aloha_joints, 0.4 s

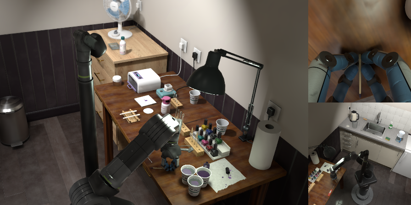R joints -47 49 39 90 144 -54 36, 165 521 15, 0 0 -100, -47 -88 0, 12, tips 0 -14 147, 15 0 147, 0 14 147, -14 0 147. Camera 457 -700 1171, -26 81 -53, 94 33 4
[-0.812, 0.853, 0.682, 1.576, 2.513, -0.939, 0.623, 0.08, 0.000, -0.014, 0.147, 0.015, 0.000, 0.147, 0.000, 0.014, 0.147, -0.014, 0.000, 0.147]

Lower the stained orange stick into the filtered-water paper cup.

[-0.812, 0.853, 0.682, 1.576, 2.512, -0.938, 0.624, 0.00, 0.000, -0.006, 0.146, 0.005, 0.000, 0.147, 0.000, 0.005, 0.147, -0.005, 0.000, 0.147]
